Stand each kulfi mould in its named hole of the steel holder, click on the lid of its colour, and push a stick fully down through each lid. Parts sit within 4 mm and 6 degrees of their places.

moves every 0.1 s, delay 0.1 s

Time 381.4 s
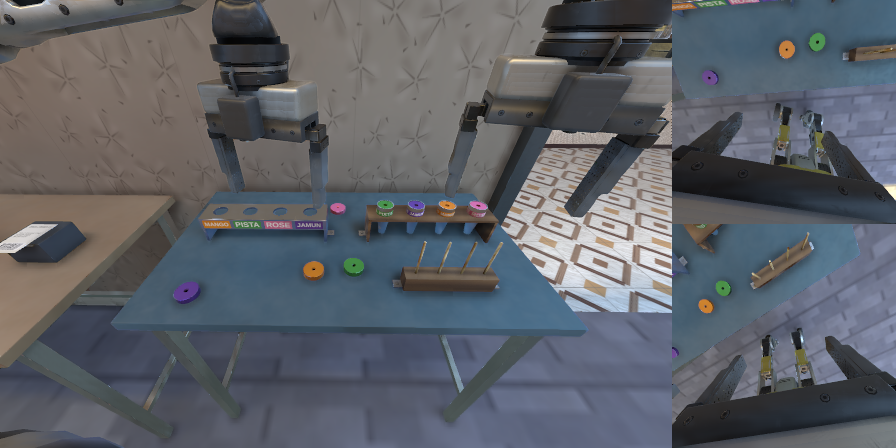C538 R547532310500600500595500469110e598488260 L479538322500600500595500469110e410496307 E518538

hold
R500497500 L500497500
R500490500e500491500 L500490500e500491500
R500483500e500482500 L500483500e500482500
R500481500e501479500 L500481500e500479500
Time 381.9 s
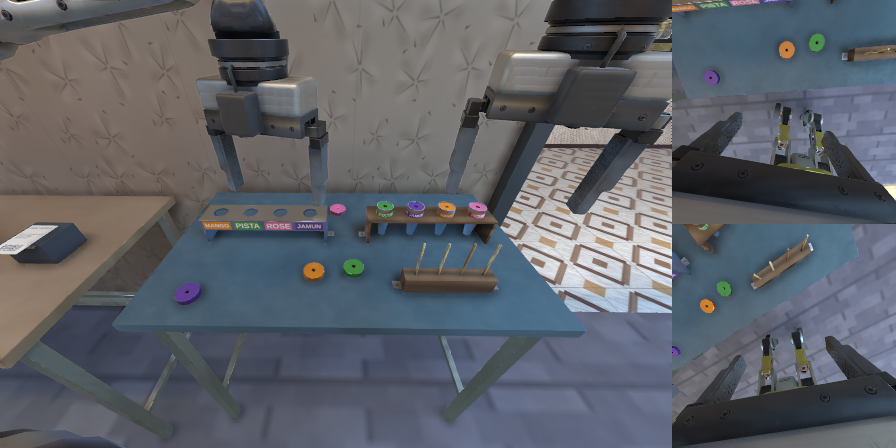C538 R547531310500600500595500469110e598489260 L479537322500600500595500469110e410497307 E518538

R500486500e501484500 L500486500e500484500
R500493500 L500493500
hold
L500500500
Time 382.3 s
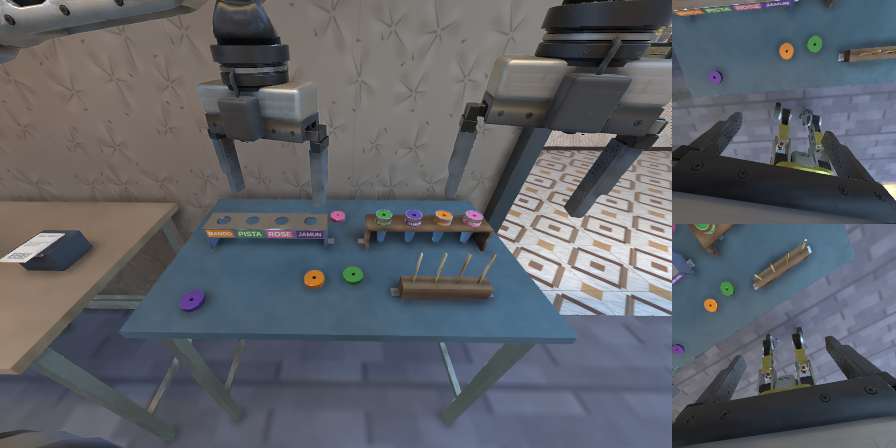C538 R547532310500600500595500469110e598488260 L479538322500600500595500469110e410496307 E518538

hold
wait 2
B500500503
B500500510
B500500518
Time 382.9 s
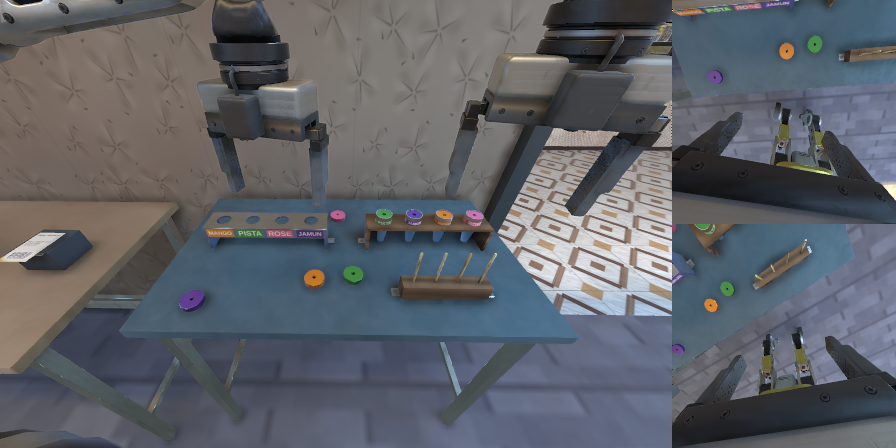C538 R547532310500600500595500469110e598488260 L479538322500600500595500469110e410496307 E518538

B500500526
R499500500 L499500500 B500500533
B500500540
B500500547
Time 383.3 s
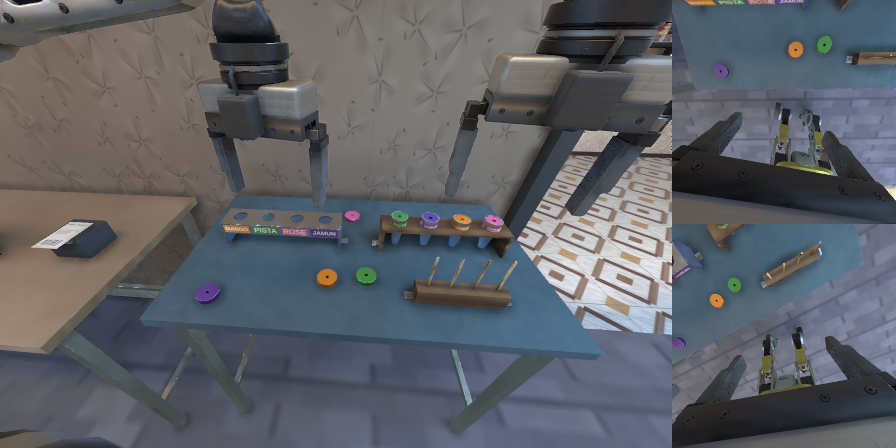C538 R547532310500600500595500469110e597488262 L479538322500600500595500469110e408496305 E518538

B500500553
L499500500 B500500559
B500500564
R499500501 B500500568
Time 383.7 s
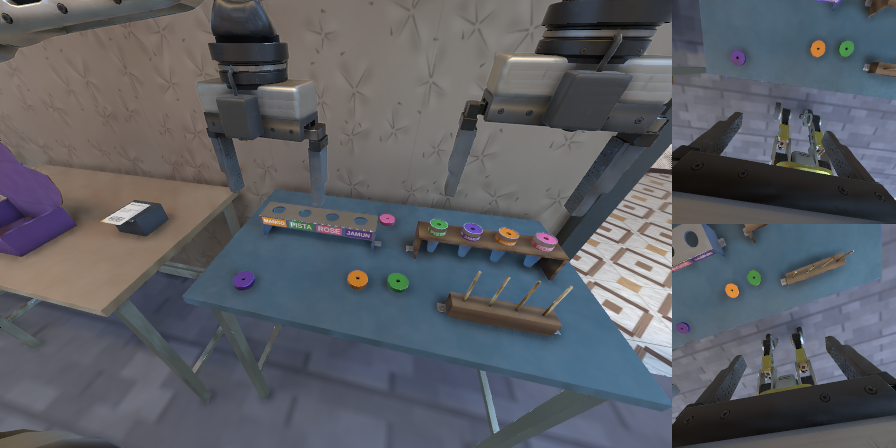C538 R546532310500600500595500469110e597488260 L479538322500600500595500469110e410496307 E518538

B500500572
B500500576
B500500579
B500500581
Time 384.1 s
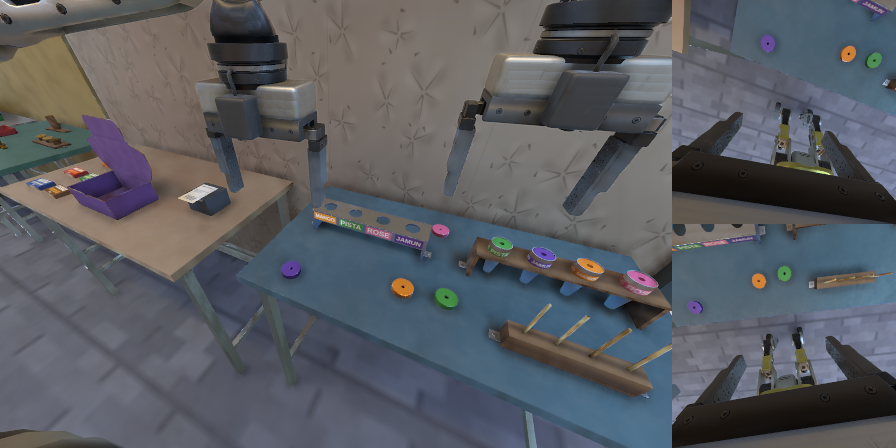C538 R546532310500600500595500469110e597488261 L479538322500600500595500469110e410496307 E518538

B500500582
B500500582
B500500582
B500500581
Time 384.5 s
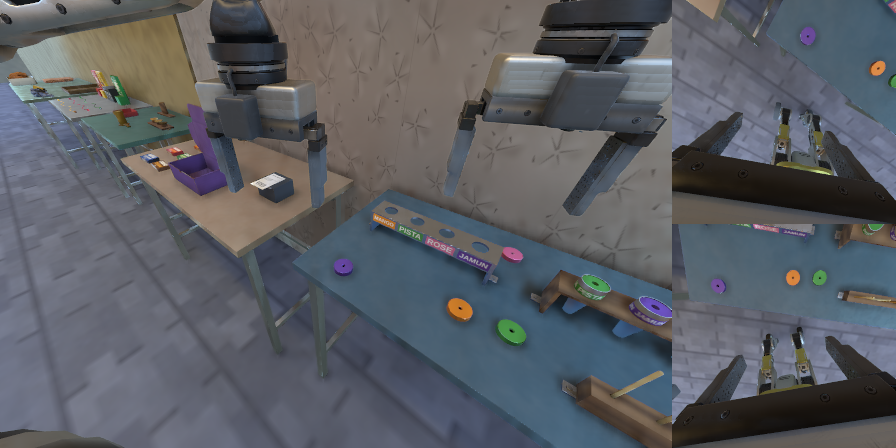C538 R546532310500600500595500469110e597488261 L479538322500600500595500469110e410496307 E518538

B500500580
B500500577
B500500574
B500500570
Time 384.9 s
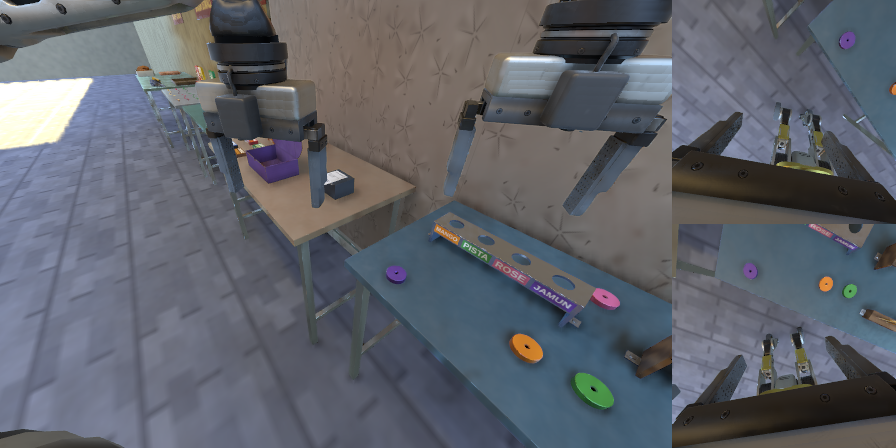C538 R546532310500600500595500469110e597488261 L479538322500600500595500469110e410496307 E518538

B500500566
B500500561
B500500555
B500500549
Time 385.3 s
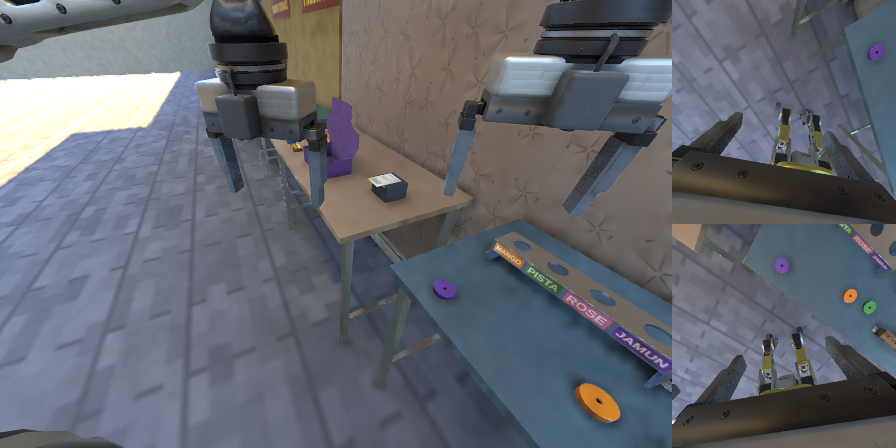C538 R546532310500600500595500469110e597488263 L479538322500600500595500469110e408496305 E518538

R501500499 B500500542
B500500535
L501500500 B500500528
B500500521
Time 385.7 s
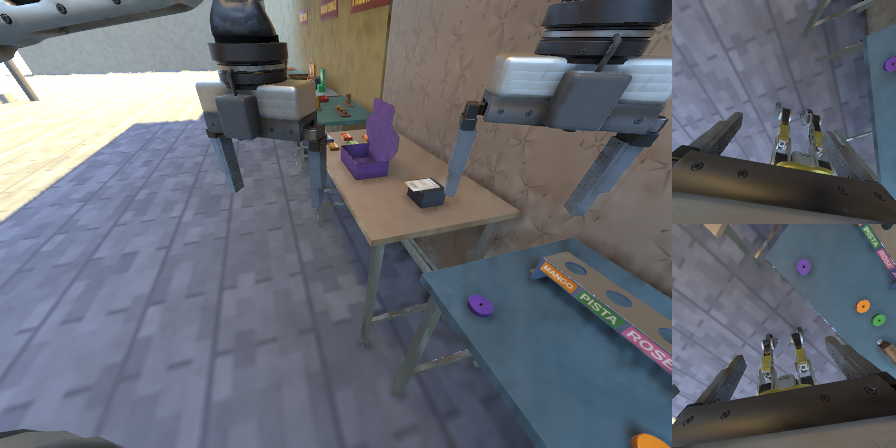C538 R547532310500600500595500469110e598488260 L479538322500600500595500469110e410496307 E518538

B500500513
R501500500 L501500500
B504500495
B511500483
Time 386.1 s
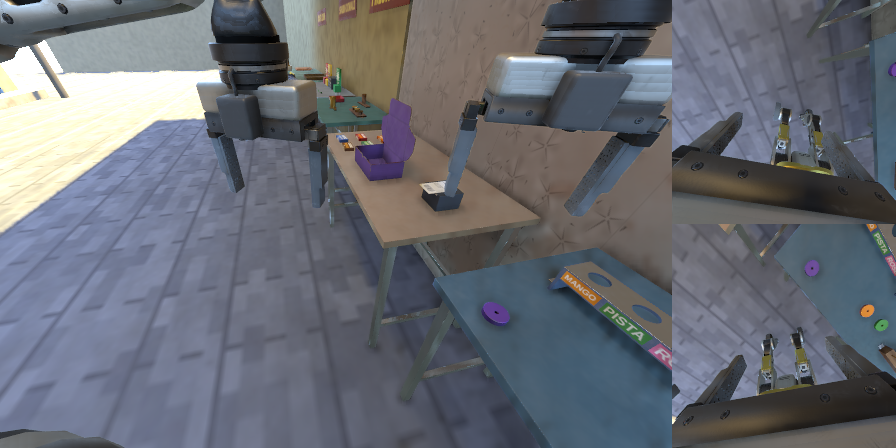C538 R547532310500600500595500469110e598488260 L479538322500600500595500469110e410496307 E518538

B519499469
B526499457
R502501500 L502500501 B533499446
B538498438
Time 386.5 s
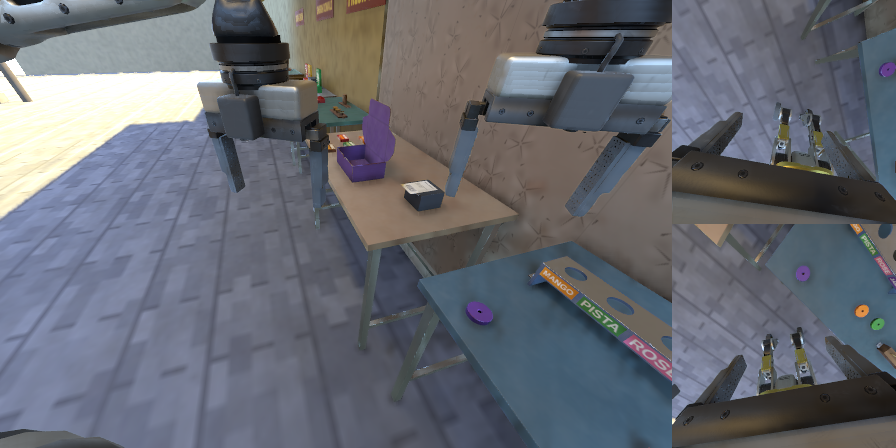C538 R547532310500600500595500469110e598488260 L479538322500600500595500469110e410496307 E518538

B542497431
B545497427
L501500500 B545497426
B544497427
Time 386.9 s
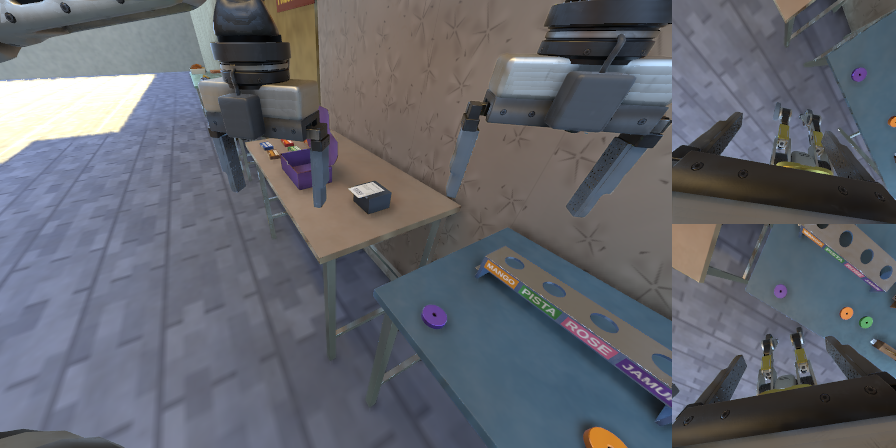C538 R547532310500600500595500469110e598488260 L480538322500600500595500469110e410496307 E518538

B542497431
B539498437
B533498445
B527498455
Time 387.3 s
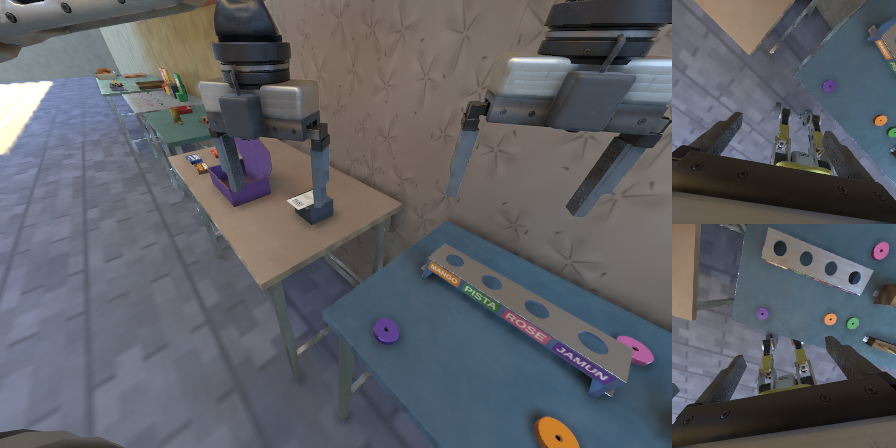C538 R547532310500600500595500469110e598488260 L480538322500600500595500469110e410496307 E518538

B520499467
B512500480
R498499500 L498500499
hold
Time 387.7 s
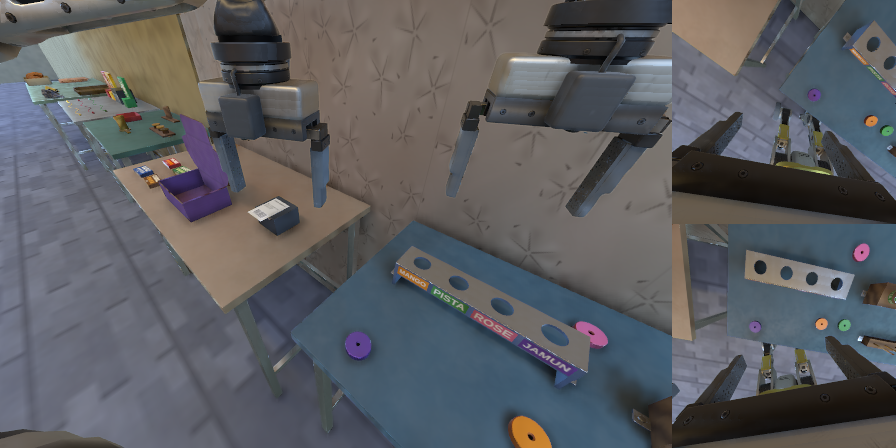C538 R547532310500600500595500469110e598488260 L480538322500600500595500469110e410496307 E518538

hold
L500500500
hold
hold
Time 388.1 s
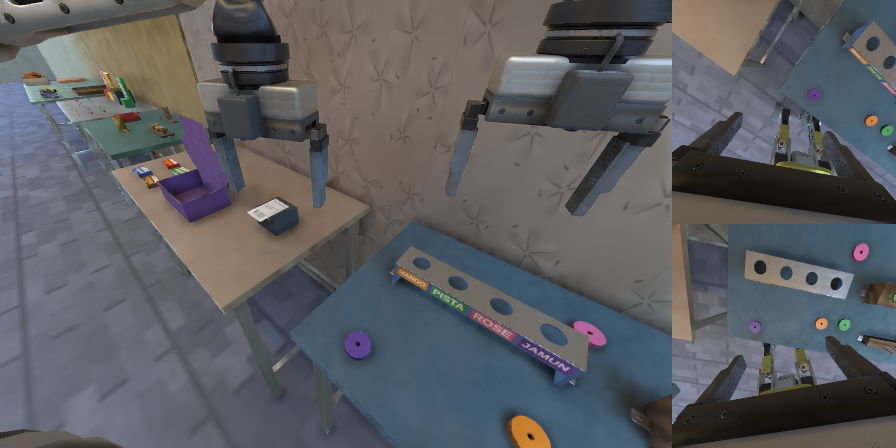C538 R547532310500600500595500469110e598488260 L479538322500600500595500469110e410496307 E518538

hold
E497500
E481503
E451507
E417513
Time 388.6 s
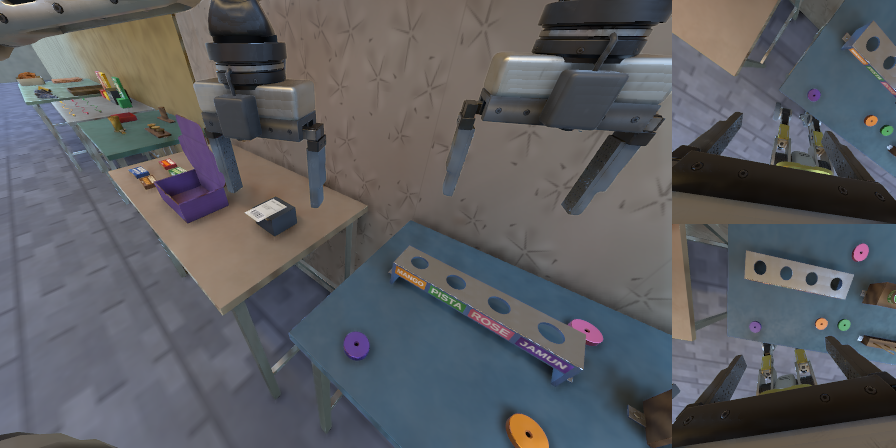C538 R545532311500600500596500471110e597488262 L478538322500600500596500471110e408496305 E517538

E388517
E371519
E367520
E379518
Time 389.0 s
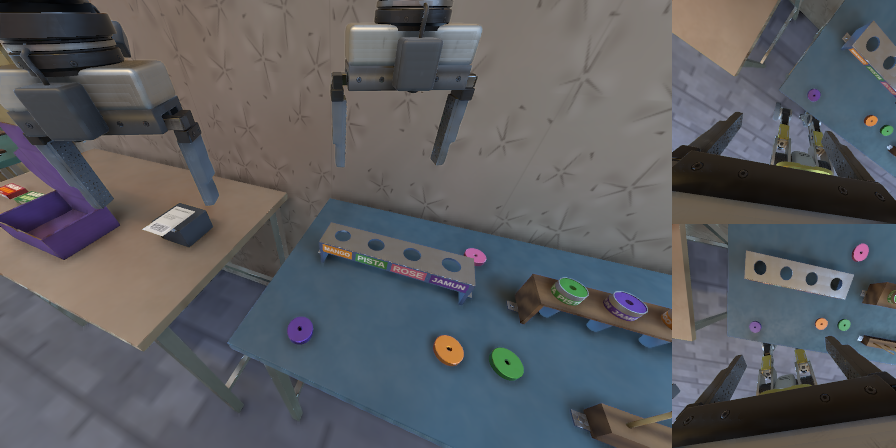C543 R502531324500600500598500520110e571487306 L437536301500600500598500520110e385494254 E489542

E405514
E441509
hold
hold
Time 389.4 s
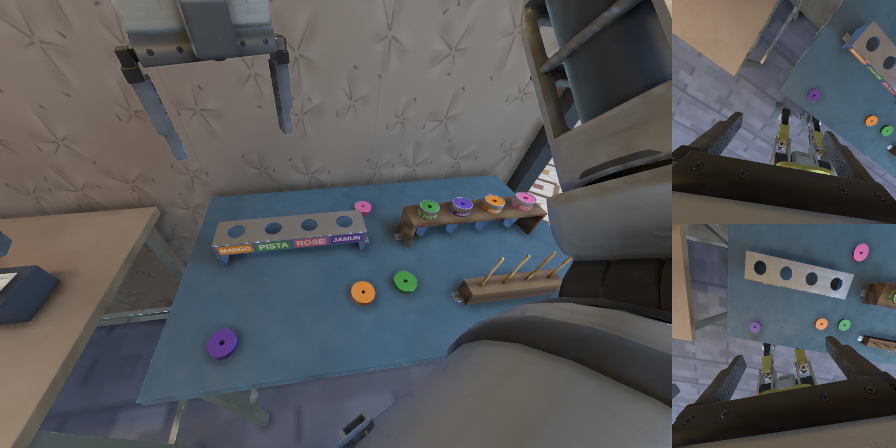C546 R468530320500600500584500555110e539486328 L417535275500600500584500555110e385493211 E467545

hold
hold
hold
hold
R506503503500503500500
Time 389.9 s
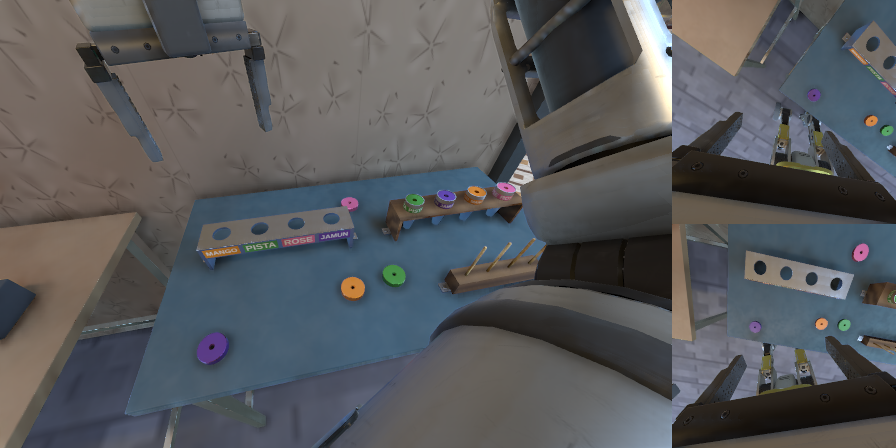C546 R465529319500600500581500558110e535486330 L415535271500600500581500558110e386493207 E465546

R514506506500507500500
R526510511500509500500
R537514516500509500500
R546518520500510500500e548515505
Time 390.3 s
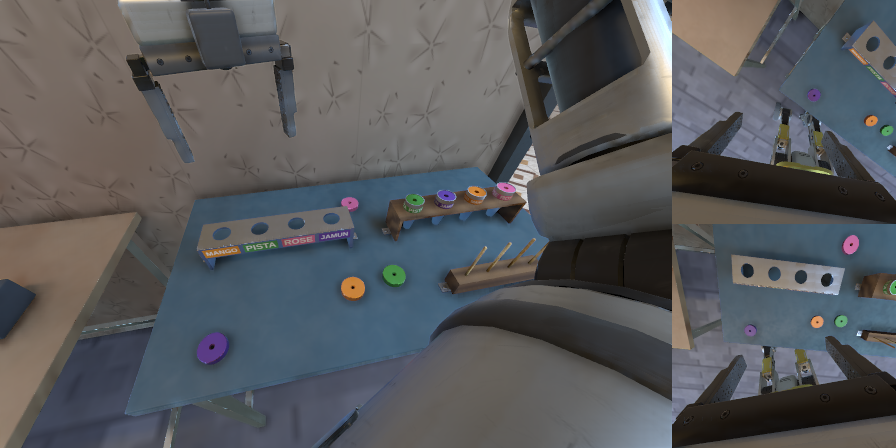C546 R473533322500600500587500549110e542487332 L415535271500600500581500558110e386493207 E465546

R552521522500512500500e553519502
R554521523500513500500e554524499
R554521523500513500500e552526494
R553521523500513499500e550527490
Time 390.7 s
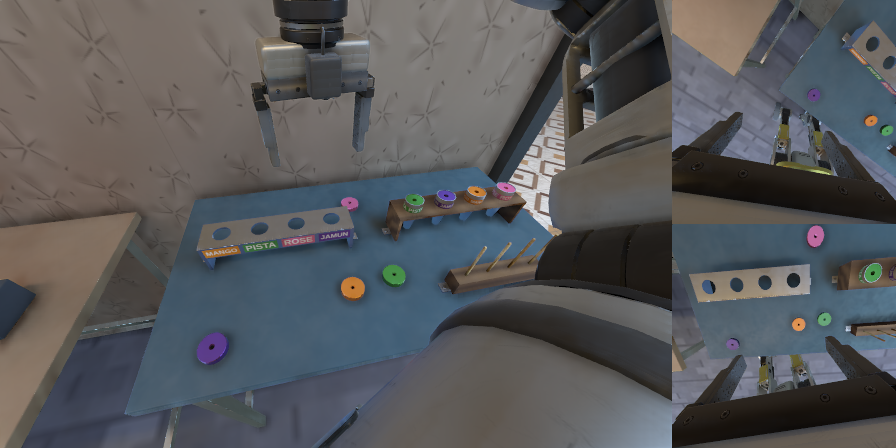C546 R496542332499600500594501533110e564496333 L415535271500600500581500558110e386493207 E465546

R553521522500514499462
R553521522500515499500
R553522523500515499500
R553521523500515500500
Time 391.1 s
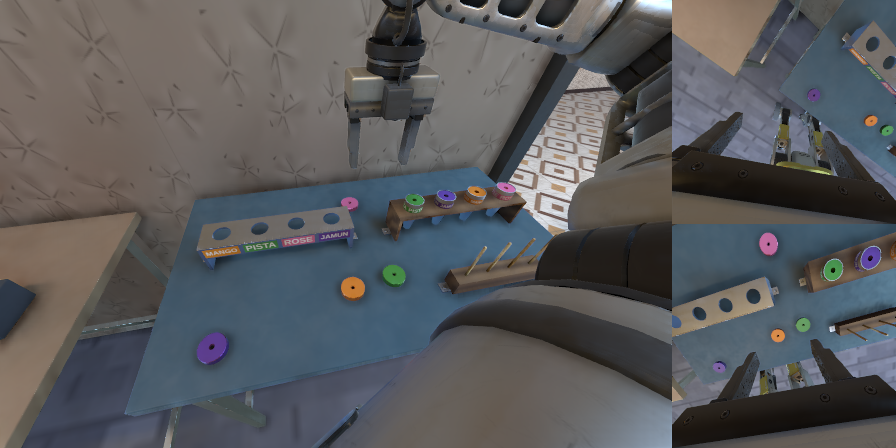C546 R519551342500600500599500512072e586510327 L415535271500600500581500558110e386493207 E465546

R554521523500516500500
R554521523500516499500
R553521523500516499500
R553521524500516499500
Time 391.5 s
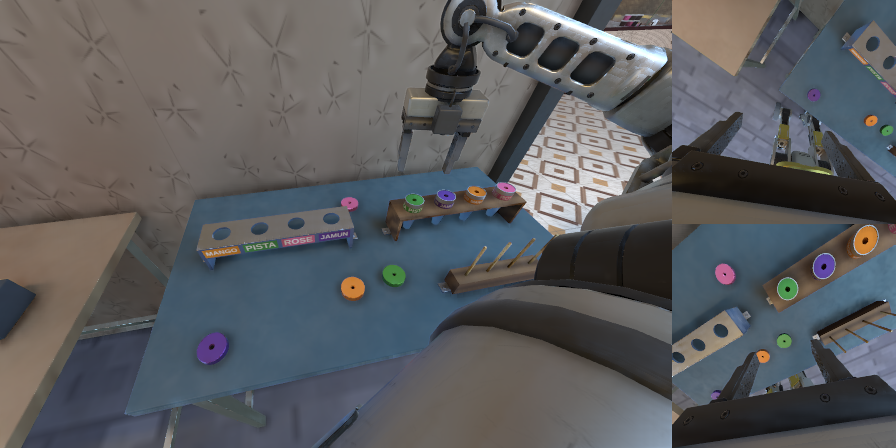C546 R542561352500600500599500488072e600524317 L415535271500600500581500558110e386493207 E465546

R554521524500516499500e513521479
R554521524501515500500e510519482
R553521524501515500500e507514486
R553520524501515499500e505510489
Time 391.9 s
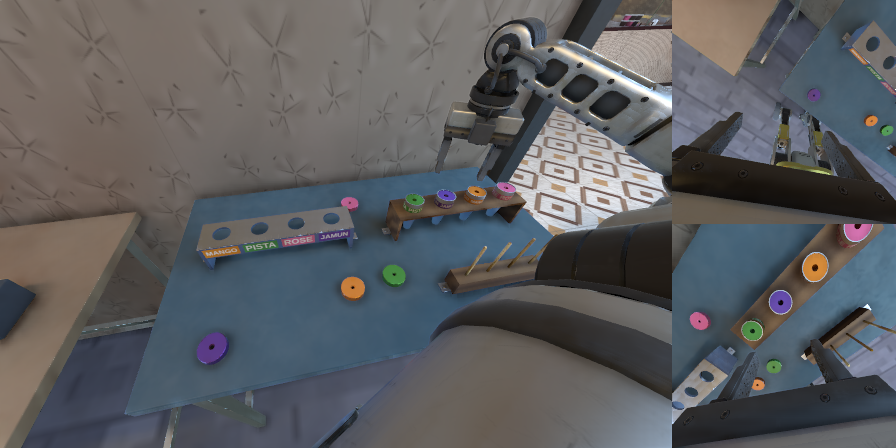C546 R566570362499600500593501464072e607534307 L415535271500600500581500558110e386493207 E465546

R553520524500514499500
R554521524500514500500
R554521524501514499500
R551519523501512499500
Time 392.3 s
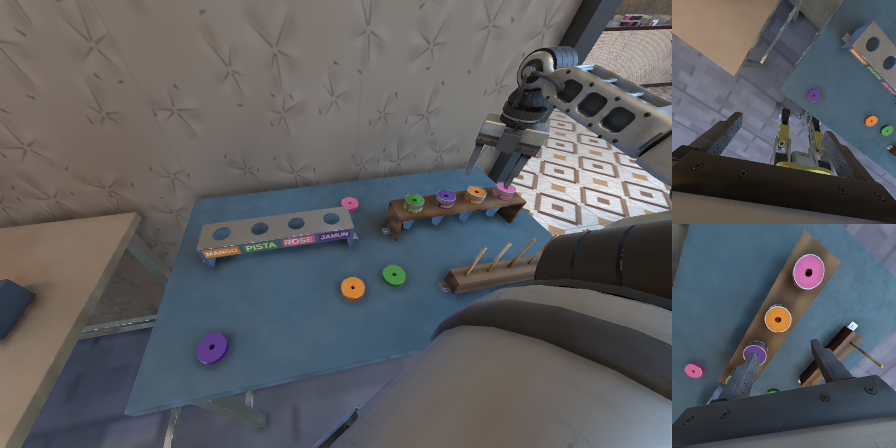C546 R589580372499600499583500445072e608536304 L415535271500600500581500558110e386493207 E465546

R546517522501511499500
R537514519501511499500
R528510515501510500500
R518506511501509500500
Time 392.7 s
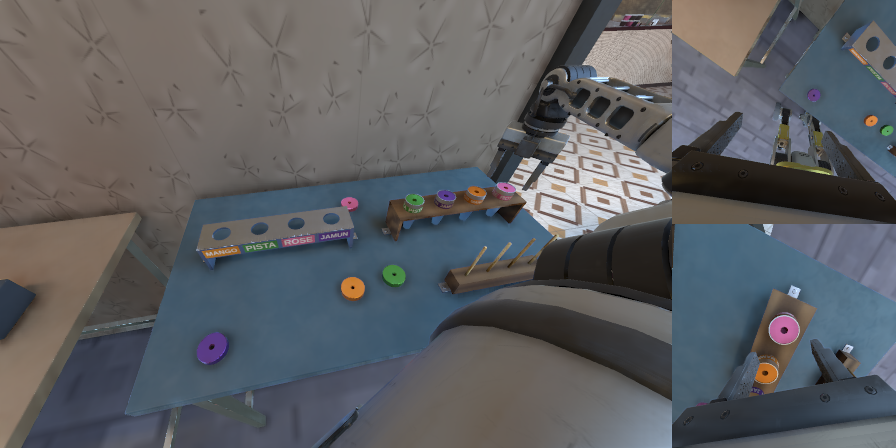C546 R608587380500600499573499431072e606533308 L415535271500600500581500558110e386493207 E465546

R511503507501507499500
R505501504501504499500
hold
R500500501
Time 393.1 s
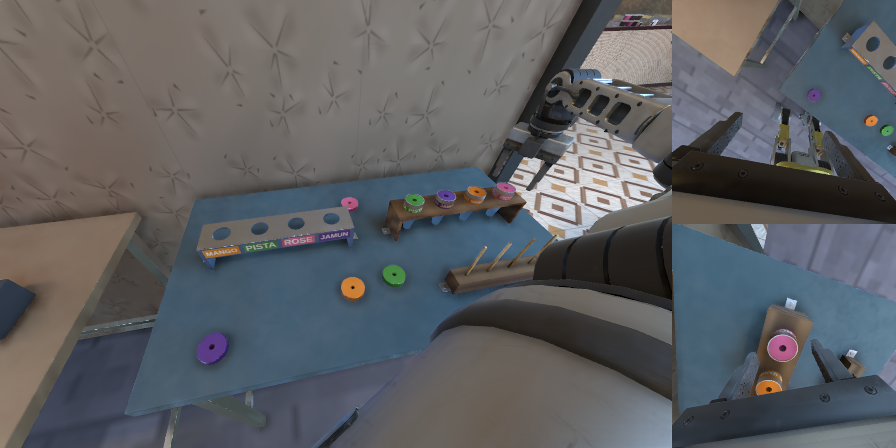C546 R612589383500600500566500425072e604530311 L415535271500600500581500558110e386493207 E465546

hold
hold
R498505500
R496511500
R496516500
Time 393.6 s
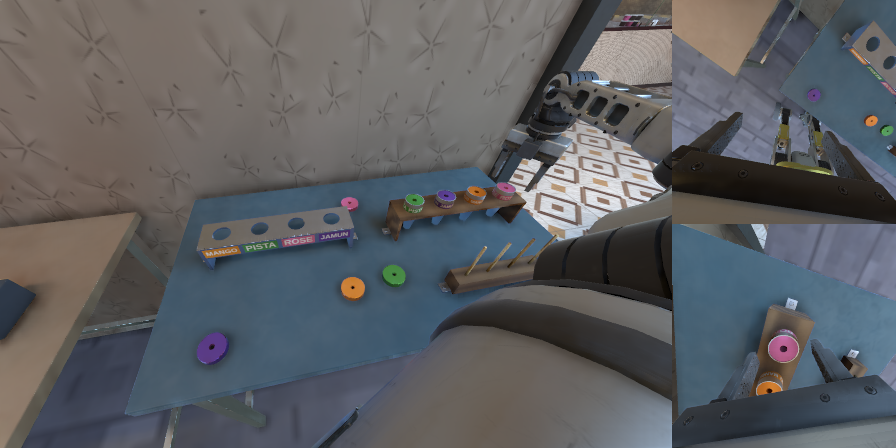C546 R611590383500600500566500425072e604530311 L415535271500600500581500558110e386493207 E465546

R497519500
R499516500
R500510500500500500460
R500504500500500500460
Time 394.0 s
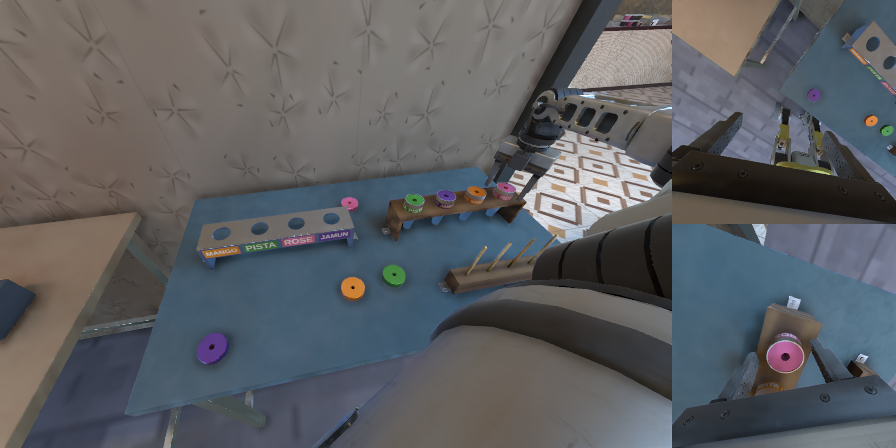C546 R610597383500600500566500425072e604530312 L415535271500600500581500558110e386493207 E465546

R500501500500500500460
R499500501500500501460
R500499501500500500490
R500493501500500500490
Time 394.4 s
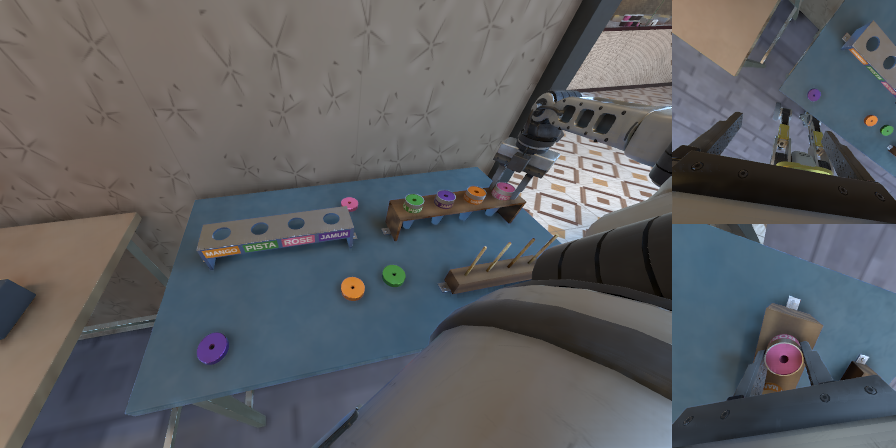C546 R611598383500600500566500425045e604530312 L415535271500600500581500558110e386493207 E465546

R499483501501500500490
R499469500
R500459499
R499457499
